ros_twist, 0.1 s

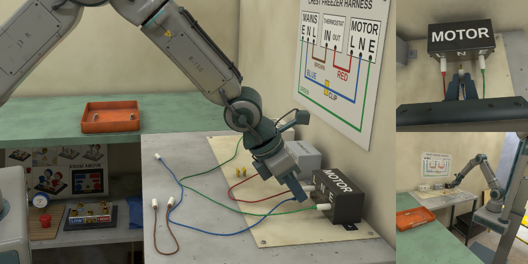R 694 -183 45, 54 -15 -83, -25 -97 1, 10. Camera 206 -810 444, 36 87 -33, 92 -39 0

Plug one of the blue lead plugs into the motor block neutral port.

twist: {linear: {x: 0.045, y: -0.029, z: 0.010}, angular: {x: 0.03, y: 0.08, z: -0.09}}
gripper: {position: 0.000}
